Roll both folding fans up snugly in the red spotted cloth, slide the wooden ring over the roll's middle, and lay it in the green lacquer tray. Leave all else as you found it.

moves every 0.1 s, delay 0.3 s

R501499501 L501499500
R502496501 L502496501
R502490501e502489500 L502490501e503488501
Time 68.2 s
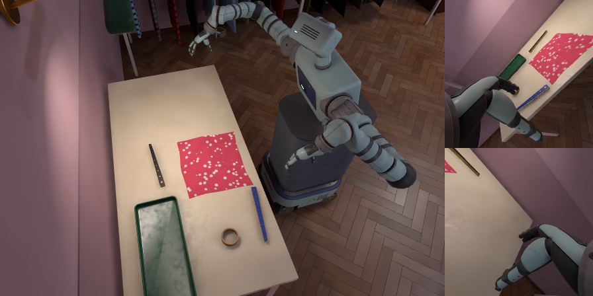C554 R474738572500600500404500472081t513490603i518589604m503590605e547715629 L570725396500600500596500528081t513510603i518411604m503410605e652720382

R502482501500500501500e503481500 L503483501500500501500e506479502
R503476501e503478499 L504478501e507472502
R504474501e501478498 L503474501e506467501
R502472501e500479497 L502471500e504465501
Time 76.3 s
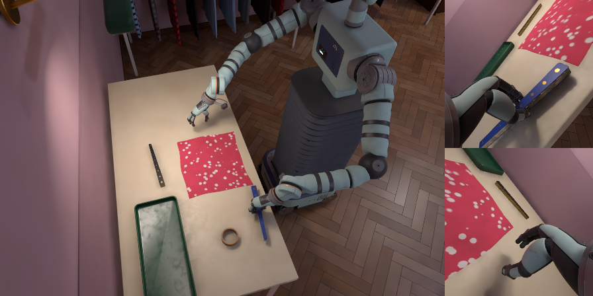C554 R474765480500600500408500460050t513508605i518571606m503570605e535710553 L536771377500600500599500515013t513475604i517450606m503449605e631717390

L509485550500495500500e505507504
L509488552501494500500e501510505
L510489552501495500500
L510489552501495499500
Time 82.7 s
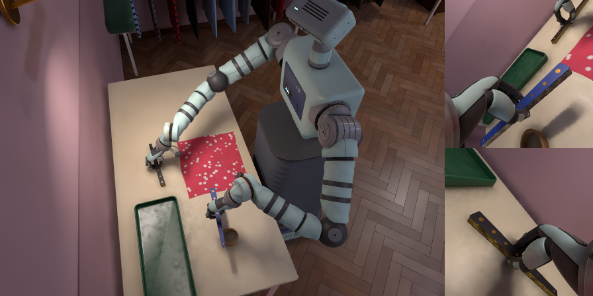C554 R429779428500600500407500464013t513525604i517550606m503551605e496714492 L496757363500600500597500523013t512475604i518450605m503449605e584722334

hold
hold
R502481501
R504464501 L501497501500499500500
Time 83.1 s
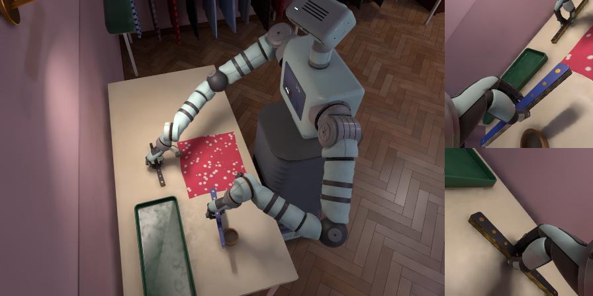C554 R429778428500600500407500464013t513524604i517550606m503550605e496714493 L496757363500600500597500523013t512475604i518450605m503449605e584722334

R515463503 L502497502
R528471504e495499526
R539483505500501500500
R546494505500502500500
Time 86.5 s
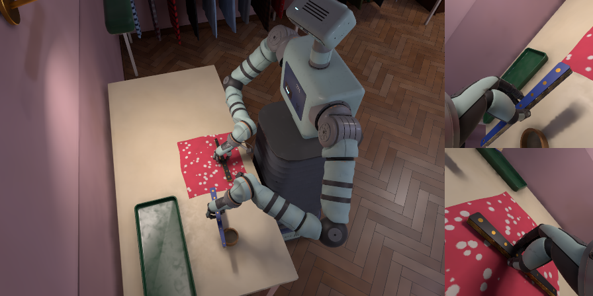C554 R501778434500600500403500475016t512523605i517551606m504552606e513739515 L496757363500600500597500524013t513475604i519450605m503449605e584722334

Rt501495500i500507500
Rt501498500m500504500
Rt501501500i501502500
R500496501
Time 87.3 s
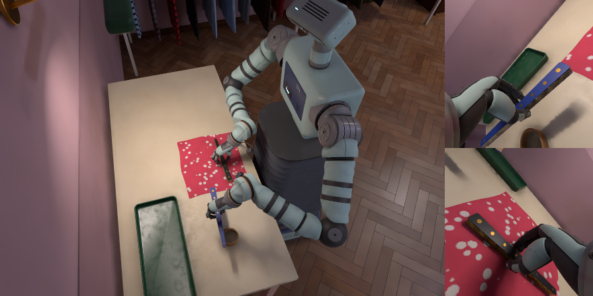C554 R501777434500600500403500475027t512519605i517559606m504559606e513739515 L496757363500600500597500524013t513475604i519450605m503449605e584722334

R485485534e493489532
R482493542e493485542 L500498505
R480496544e494481546 L499500522
R480497544e497478545 L498503541
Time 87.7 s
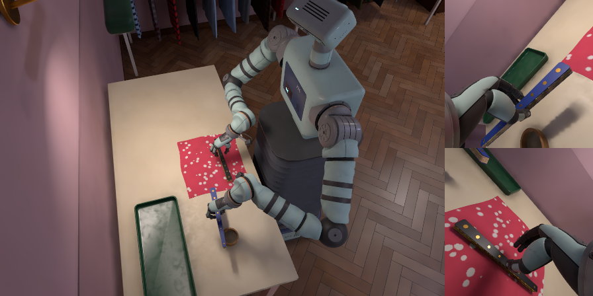C554 R498766441500600499403500475027t513520605i518559605m504559606e512737523 L496757363500600500597500524013t513475604i519450605m503449605e584722334

R480496544e500476545 L496504549
R480496544e503474543 L497504551
R480496544e506472542 L497504550
R481496544e509470539 L497503549
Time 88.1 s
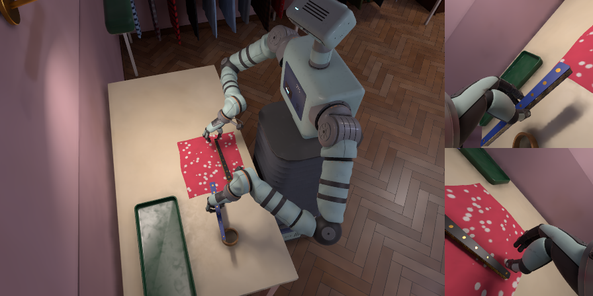C554 R489765460500600499403500475027t513520605i518559605m504559606e510727544 L495758375500600500597500524013t513475604i519450605m503449605e577729340

R481497544501501500500e511469536 L497504549
R481496544e512468533 L497504549
R481496543e513468530 L497504549
R482497539e513471524 L498505549
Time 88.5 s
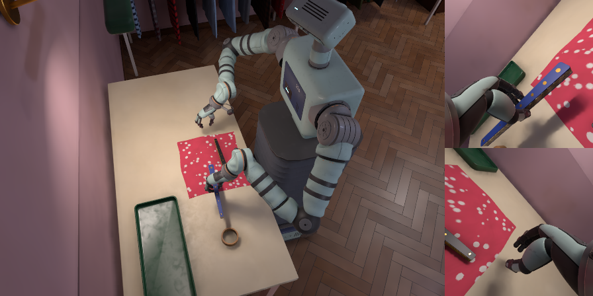C554 R480764479500600499403500475027t513520605i518559605m504559606e514714562 L493760397500600499597500524013t513475604i519450605m503449605e566738354

R489497524 L497504549
R497498508 L497504548501500500500t503482494i497513495m501507497
L498508544
L499512539e488502527
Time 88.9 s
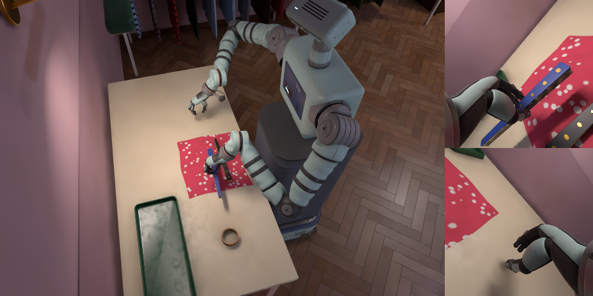C554 R471763497500600500403500476027t513520605i518559605m504559606e519702572 L491763419500600499597500524013t513475604i519450605m503449605e558744371

L500519524e492499512
R501498499 L500525509e497499499
L501523501e500499494
L501517499t500482494i501513495m500505498e500499495
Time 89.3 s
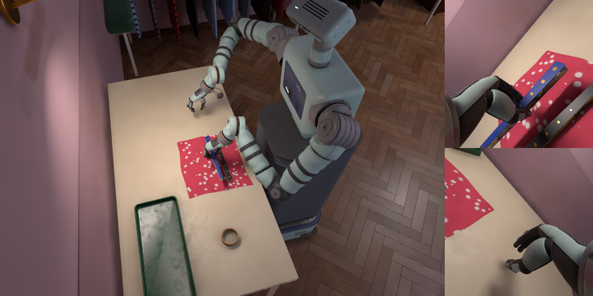C554 R471763498500600500403500476027t513520605i518559605m504559606e519702572 L490768437500600500597500524013t514475604i516450605m503450605e553745383

L501508499
L501501499
hold
hold
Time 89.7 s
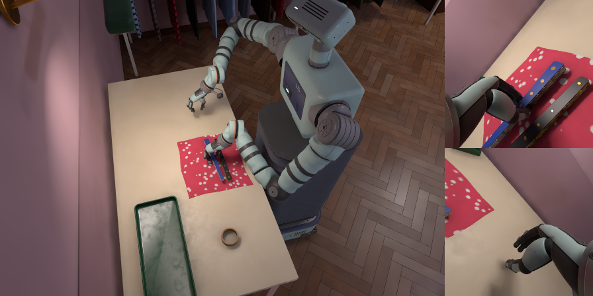C554 R471763498500600500403500476027t513520605i518559605m504559606e519702572 L490777438500600500597500524013t514475604i517450605m503450605e553745382

hold
hold
R501498498 L501499498
R501499497
L502498498
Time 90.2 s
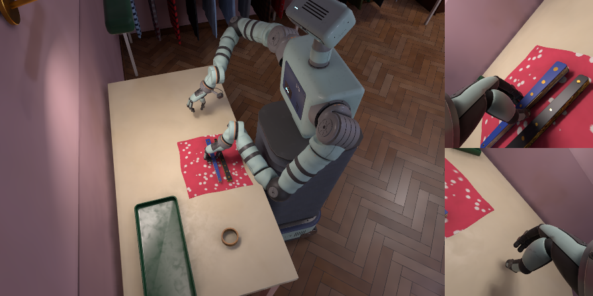C554 R471763498500600500403500476027t513520605i518559605m504559606e519702572 L490778438500600500597500524013t513475604i518450605m503450605e553745382

hold
hold
R514500488 Lt500485495i499511496m501505498
R527502477 L501497500t500494498i500505498m500502499
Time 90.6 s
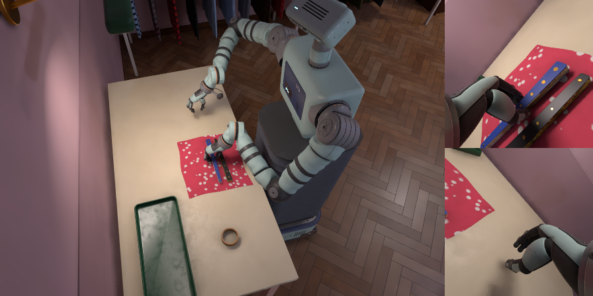C554 R471763497500600500403500476027t513520605i518559605m504559606e519703572 L490778438500600500597500524013t513475604i518450605m503450605e554745381

R530503473 L501487499t500501500i500499500m500499500
R530503473 L503476498
R531503473 L512476493t500501500i500498500m500498500
R531503473 L523482487t500502500i500498500m500498500
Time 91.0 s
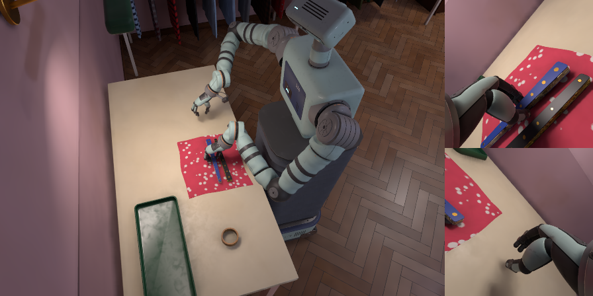C554 R480765489500600500403500476027t513520605i518559605m504559606e518710568 L490775438500600500597500524015t513477604i518450605m503449605e554745382

R531503473 L532490482t500504500i500495500m500495500e524508486
R531503473 L537497479t500504500i500493500m500494500e529507480
R531504472 L539501477t500501500i500495500e533505478
R530504473 L539501477e534503477
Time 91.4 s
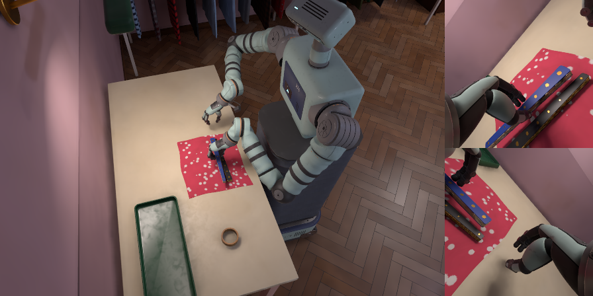C554 R493766478500600500403500476027t513520605i518559605m504559606e519723559 L499768433500600500597500524020t513479605i518446606m503447605e561748379

R530504473 L539501477e534500475
R528503475 L537501479e532497476
R517501485 L523501487
hold
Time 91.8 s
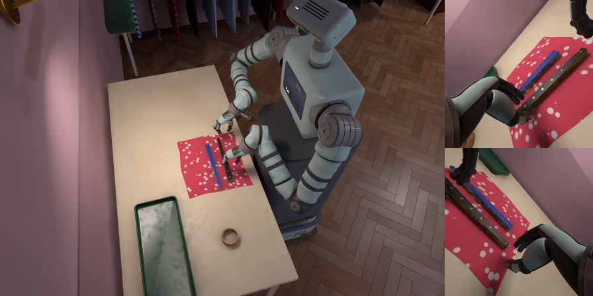C554 R506769466500600500403500476027t513520605i518559605m504559606e523737545 L515768423500600500597500524026t513480605i518442606m503442605e576749368

R501499501 L501500500
hold
hold
hold
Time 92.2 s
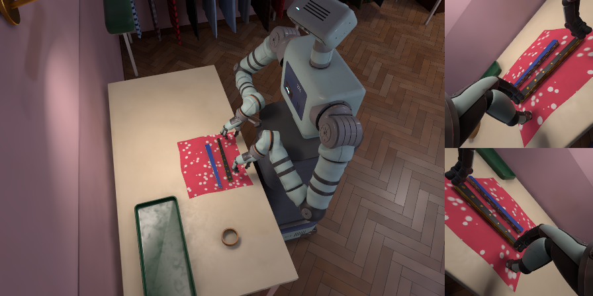C554 R510769462500600500403500476027t513520605i518559605m504559606e525741541 L521769419500600500597500524026t513480605i518442606m503442605e581748364

hold
R501499500
R500500501
hold
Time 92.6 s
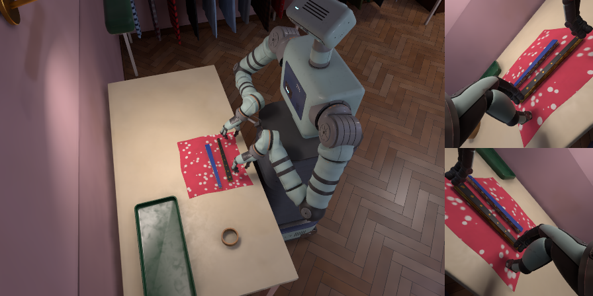C554 R510769462500600500403500476027t513520605i518559605m504559606e525741541 L521769419500600500597500524026t513480605i518442606m503442605e581749365

hold
hold
R499498507 L487499506t500505500i500495500m500495500
R496497514e494488517 L472500512500499500500t500509500i500491500m500491500
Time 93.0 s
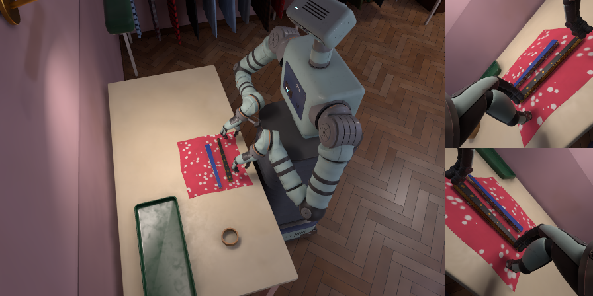C554 R510770462500600500403500476027t513520605i518559605m504559606e525741541 L521769420500600500597500524026t513480605i518442606m503442605e581749365

R494497517 L466500515
R494498518 L466499516500499501500
R495497517 L467499515500499501500m500498500e470496515
R495497516 L468499514500499501500e469493513
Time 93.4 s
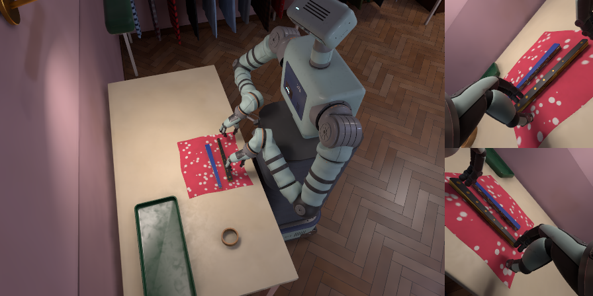C554 R508769467500600500403500476027t513520605i518559605m504559606e524737547 L511770424501600500597499525040t513487605i518434606m503435605e573749370

R495497516 L468500513e471492514
R495497515 L470500512500499500500e474492513
R497498509 L481499508
hold
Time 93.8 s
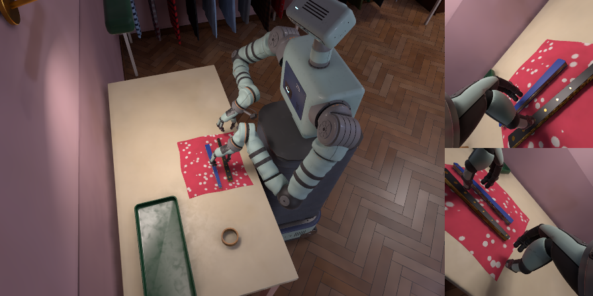C554 R506768475500600500403500476027t513520605i518559605m504559606e523731555 L496770430500600500596500526044t513489605i518433606m503433605e560747377

hold
hold
hold
R501499500
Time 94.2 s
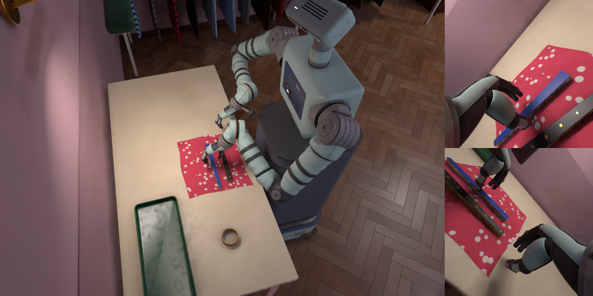C554 R504768477500600500403500476027t513520605i518559605m504559606e523728557 L491770432501600500596499527044t513489605i518433606m503433605e555746380

L501503500t500494500i500505500m500505500
L501512500
L501516500i500505500m500505500
L501515499t500495500i500506500m500505500
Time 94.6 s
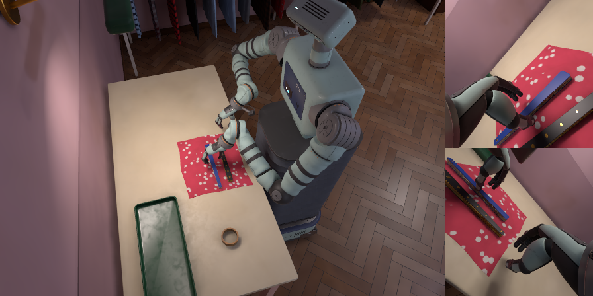C554 R505768477500600500403500476027t513520605i518559605m504559606e523728558 L491771432500600500596500527042t513488605i518433606m503433605e556746379

L501510499t500496500i500506500m500505500
Lt500496500i500506500m500505500
Lt500496500i500506500m500505500
Lt500495500i500506500m500505500
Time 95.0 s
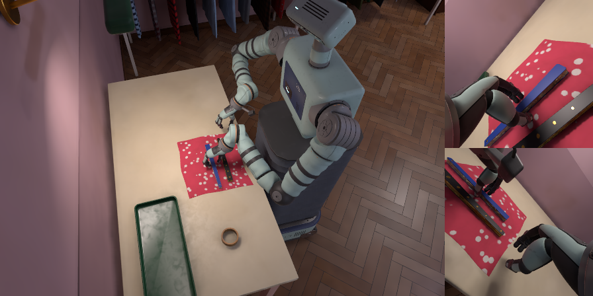C554 R505768477500600500403500476027t513520605i518559605m504559606e523728558 L491778432500600500596500527027t513481605i518442606m503441605e556746378

Lt500495500i500506500m500505500
Lt500495500i500507500m500505500
Lt499500500i500502500m500505500
Lt500498499i500504499m500501500
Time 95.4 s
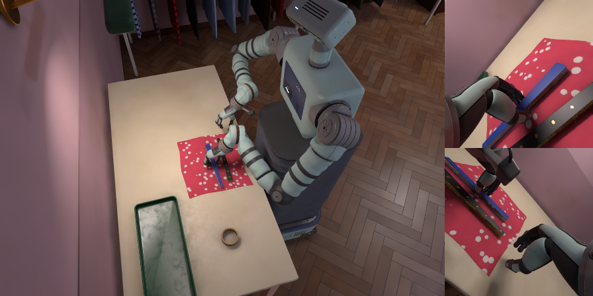C554 R505768477500600500403500476027t513520605i518559605m504559606e523728558 L491778432500600500596500527017t513477605i518448606m503447605e556746378

Lt500491497i499507497m500501499
Lt501483495i499510496m500502498
Lt502480493i499512495m500505497
Lt503481494
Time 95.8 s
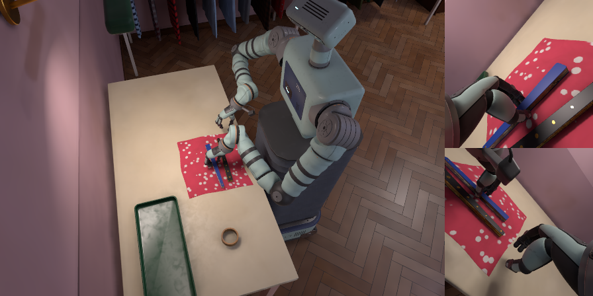C554 R505768477500600500403500476027t513520605i518559605m504559606e523728558 L491778432500600500596500527015t513477605i518450606m503449605e556746378

hold
L501496501i500513495
L500492504
L499491509
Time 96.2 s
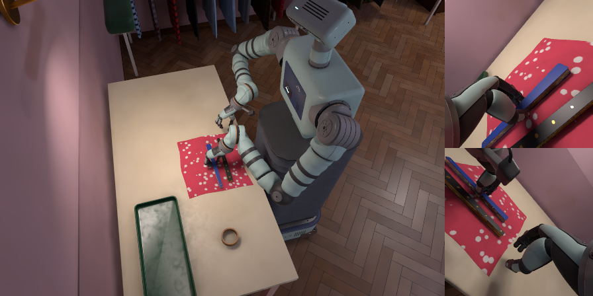C554 R505768477500600500403500476027t513520605i518559605m504559606e523728558 L491778432500600500596500527013t512475604i517450605m503449604e556746378

L499495513500501501500
L499500512e493498506
L499505508
L500505503
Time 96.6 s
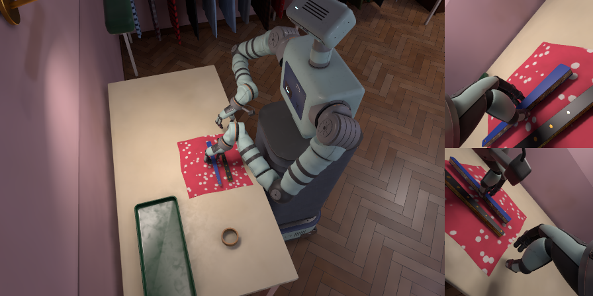C554 R505768477500600500403500476027t513520605i518559605m504559606e523728558 L490776436500600500596500527013t513475604i519450605m503449604e555746381

L501502500
hold
hold
hold
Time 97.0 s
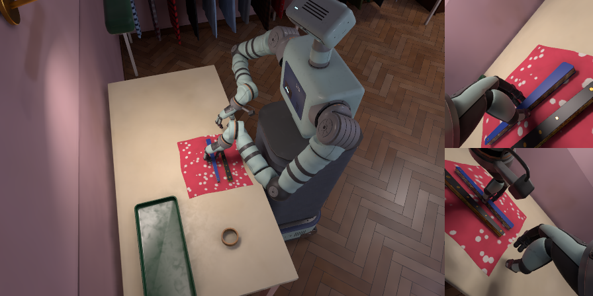C554 R505768477500600500403500476027t513520605i518559605m504559606e523728557 L490777438500600499596501526013t513475604i519450605m503449604e554745382

Lt501491497i499506498m500502499
Lt500499500i500500501m500501500
Lt500501500i500499500m500499500
Lt500501500i500498500m500498500
Lt500501500i500498499m500497500
Lt500502500i500497500m500497500
Lt500505500i500493500m500494501
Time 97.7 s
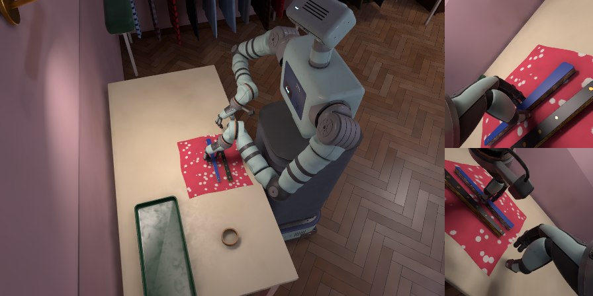C554 R505768477500600500403500476027t513520605i518559605m504559606e523728558 L490778438500600500596500526017t512478605i519449606m503448604e554745382

Lt500504500i499493500
Lt500501500i499495500
Lm501498500
hold
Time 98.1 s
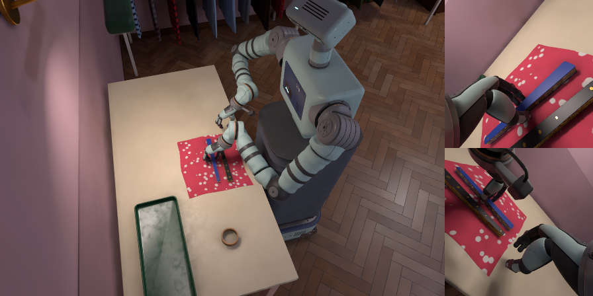C554 R505768477500600500403500476027t513520605i518559605m504559606e523728558 L490778438500600500596500526026t512481605i519443605m503443605e554745382

hold
L501493500
L501482500
L506477497
L513477492
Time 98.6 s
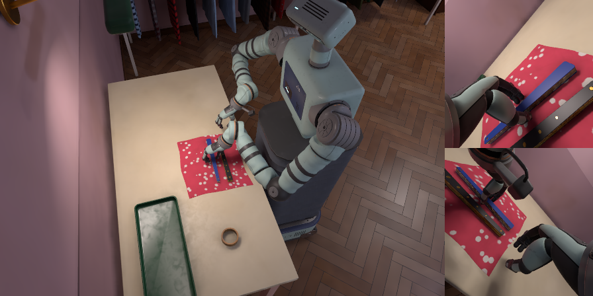C554 R505768477500600500403500476027t513520605i518559605m504559606e523728558 L490777438500600500596500526027t512481605i518441605m504441605e554745382

L523484487e516506491
L534493480500501500500
R503499494 L540499476
R507500485 L542501475
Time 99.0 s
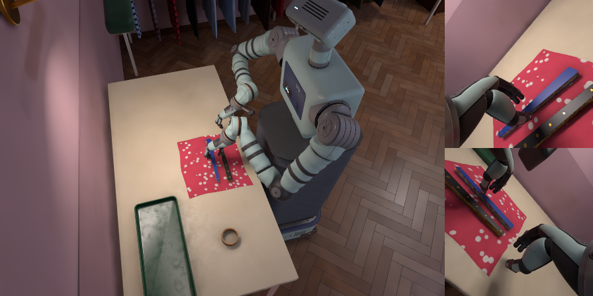C554 R505768477500600500403500476027t513520605i518559605m504559606e523728558 L495768435499600500596501526027t512481605i518441605m504441605e558747382

R509500479 L542501476500501499500e536501473
R509500478 L542501476e534497470
R509500478e501517475 L533501481
R509501477e502516475 L516501491
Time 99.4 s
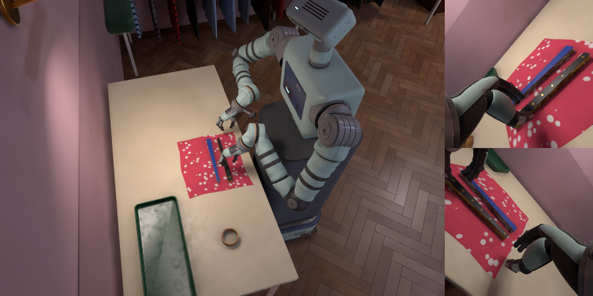C554 R507769472500600500403500476027t513520605i518559605m504559606e524733552 L512768425499600501597500525027t512481605i518441605m504441605e574750371

R507500483e502512481
R504499493
L501499501499501500500
L501498500
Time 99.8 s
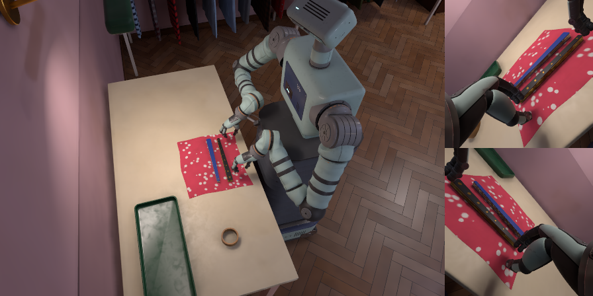C554 R510769463500600500403500476027t513520605i518559605m504559606e525740542 L521769420500600501597500524027t512481605i518441605m504441605e581748365

R501499500 L501498500500500500500
hold
R501504500 L501505500
R501514501 L500515500
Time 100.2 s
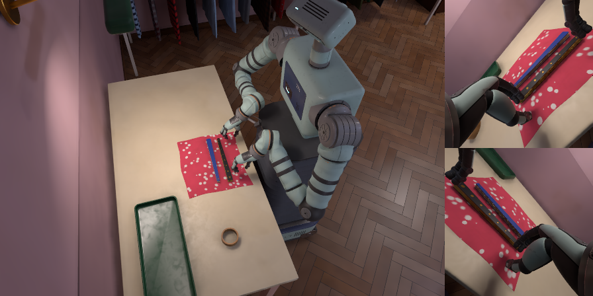C554 R510769462500600500403500476027t513520605i518559605m504559606e525741541 L521769420500600500597500524027t512481605i518441605m504441605e581749365

R501519501 L500519500
R501517500 L500517500
R501513500 L501513500
R501509500e497496502 L501509500
